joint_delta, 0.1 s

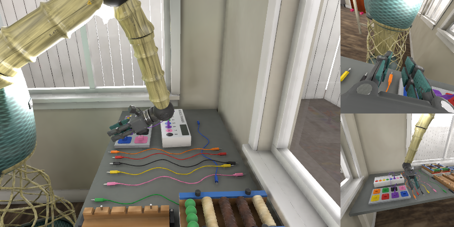R joints 125 1 10 109 19 -78 15, 491 -73 102, -85 32 -42, 35 94 0, 36. Torso joints 585. Camera 391 -962 574, 34 85 -41, 93 -38 -2

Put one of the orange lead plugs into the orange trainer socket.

R470500497491496522490500
